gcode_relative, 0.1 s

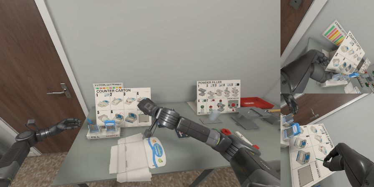R 512 -108 1039, 63 -4 -78, 62 62 47, 0, tips 15 39 125, 17 52 126, 7 44 69, -10 41 61, -21 40 55. L 566 317 931, -7 -98 -18, -99 5 14, 30, tips 15 -24 125, 21 -69 126, 4 -69 125, -12 -70 122, -27 -72 109. Base. Camera 90 -15 1438, 83 -15 -54, -18 -98 0

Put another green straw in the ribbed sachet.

T1 G91 G1 X-1.1 Y23.0 Z-0.2 A-2.3 B-2.1 C2.1 S0.0
T2 G91 G1 X0.0 Y0.0 Z0.0 A0.0 B0.0 C0.0 S29.4
